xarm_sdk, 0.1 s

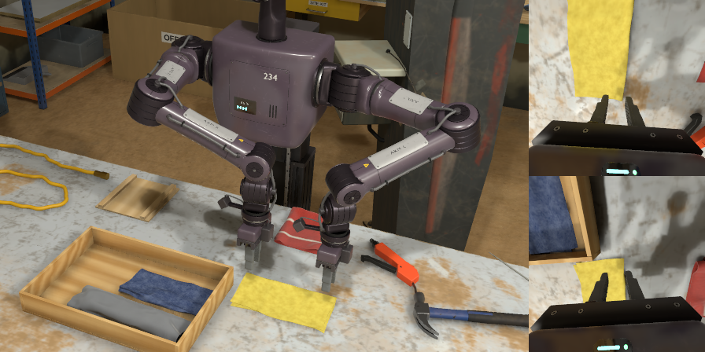R 363 90 63, 6 0 -100, -100 0 -6, 31. L 363 290 63, 6 0 -100, -100 1 -6, 30. Base. Camera 1565 563 1114, -80 -30 -53, -37 93 3
right.set_servo_cartesian([363.1, 90.3, 63.4, -176.3, -0.1, -90.2])
right.set_gripper_position(236)
left.set_servo_cartesian([362.8, 290.5, 63.2, -176.4, 0.1, -90.5])
left.set_gripper_position(229)
base.move(0.0, 0.0, 0.0)

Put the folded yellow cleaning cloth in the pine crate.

right.set_servo_cartesian([359.7, 91.3, 56.7, -175.9, 0.0, -90.2])
right.set_gripper_position(213)
left.set_servo_cartesian([359.4, 291.5, 56.3, -176.0, 0.1, -90.5])
base.move(0.1, 0.1, 0.0)
